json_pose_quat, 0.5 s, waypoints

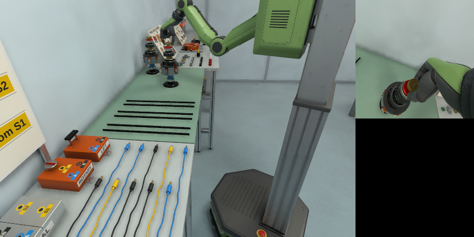R 665 -103 1058, 0 0 -100, 99 15 0, 23, tips 15 20 125, 15 72 126, 6 45 70, -10 42 62. Base. Camera -124 899 1303, 51 -69 -51, -82 -58 -4
{"arm": {"position": [0.665, -0.103, 1.058], "rotation": [0.001, 0.652, 0.758, 0.002], "gripper": 0.023, "thumb": [0.015, 0.020, 0.125], "index": [0.015, 0.072, 0.126], "middle": [0.006, 0.045, 0.070], "ring": [-0.010, 0.042, 0.062]}, "base": [0.000, 0.000, 0.000]}

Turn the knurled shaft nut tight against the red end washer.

{"arm": {"rotation": [0.001, 0.653, 0.757, 0.000], "gripper": 0.011, "thumb": [-0.005, 0.030, 0.124], "index": [0.034, 0.063, 0.125], "middle": [0.006, 0.045, 0.069], "ring": [-0.010, 0.042, 0.061]}}
